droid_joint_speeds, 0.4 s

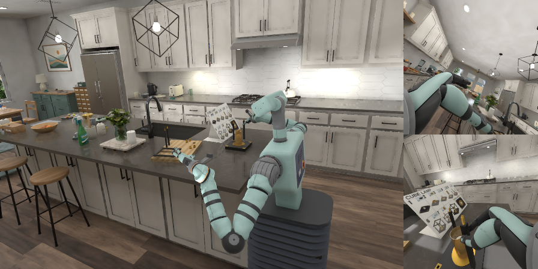R joints -20 81 41 117 66 -91 154, 428 -594 222, 79 -4 -61, -5 -100 -1, 2, tips 13 28 104, 13 48 105, 6 38 52. L joints 10 52 18 140 53 -40 104, 440 245 307, 53 -84 -6, -78 -46 -42, 81, tips 13 10 103, 18 -89 104, 3 -89 105. Torso joints 258. Base. Camera -223 1241 786, 47 -83 -31, -88 -47 -6

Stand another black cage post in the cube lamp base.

[0.58, 0.53, -0.99, -0.38, -0.12, 0.44, 0.26, 1.00, 0.000, 0.000, 0.000, 0.000, 0.000, 0.000, 0.000, 0.000, 0.000, 0.00, 0.00, 0.00, 0.00, 0.00, 0.00, 0.00, 0.00, 0.000, 0.000, 0.000, 0.000, 0.000, 0.000, 0.000, 0.000, 0.000, 0.000, 0.000, 0.000, 0.000]
